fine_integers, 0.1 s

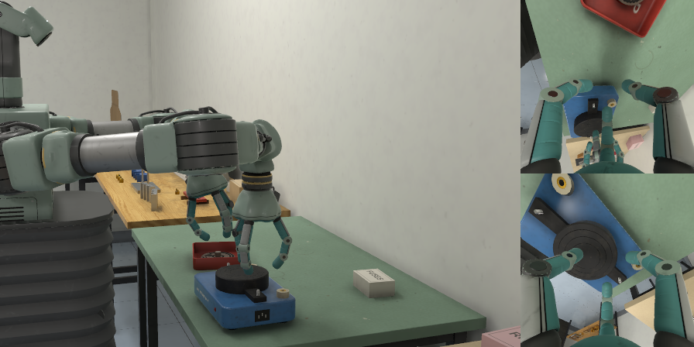R 487 -203 106, 0 0 -100, 34 -94 0, 67, tips 0 -48 146, 34 20 146, -33 19 146. L 464 7 122, 26 -12 -96, 74 67 12, 50, tips 0 33 146, 29 -17 147, -29 -17 147. Base. Camera 114 -1424 489, 29 94 -16, 96 -30 0
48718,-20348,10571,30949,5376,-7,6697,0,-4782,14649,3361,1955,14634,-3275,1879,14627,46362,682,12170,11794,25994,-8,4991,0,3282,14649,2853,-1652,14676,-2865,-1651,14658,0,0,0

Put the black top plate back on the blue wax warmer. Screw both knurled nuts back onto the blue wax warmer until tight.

50280,-22818,10119,31234,2631,41,5522,0,-3569,14649,2984,1686,14625,-2948,1661,14619,48050,-2519,11760,12234,26972,-68,4964,0,3292,14647,2786,-1651,14666,-2797,-1616,14653,-2,3,-1
